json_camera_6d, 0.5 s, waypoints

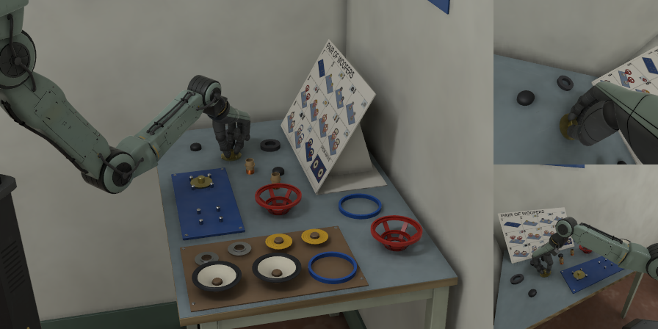R -47 -42 2134, 4 88 48, 55 -42 72, 8, tips 19 44 149, 31 70 150, 8 70 149, -13 50 71. Base. Camera 999, -5 -88 -48
{"arm": {"position": [-0.047, -0.042, 2.134], "rotation": [-0.836, -0.230, 0.499, 0.548, -0.422, 0.722], "gripper": 0.008, "thumb": [0.019, 0.044, 0.149], "index": [0.031, 0.070, 0.150], "middle": [0.008, 0.070, 0.149], "ring": [-0.013, 0.050, 0.071]}, "base": [0.000, 0.000, 0.000]}

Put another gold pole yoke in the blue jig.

{"arm": {"position": [-0.054, -0.071, 2.081], "rotation": [-0.790, -0.257, 0.557, 0.612, -0.396, 0.684], "gripper": 0.000, "thumb": [0.021, 0.057, 0.144], "index": [0.029, 0.063, 0.148], "middle": [0.008, 0.065, 0.147], "ring": [-0.013, 0.051, 0.068]}, "base": [0.000, 0.000, 0.000]}
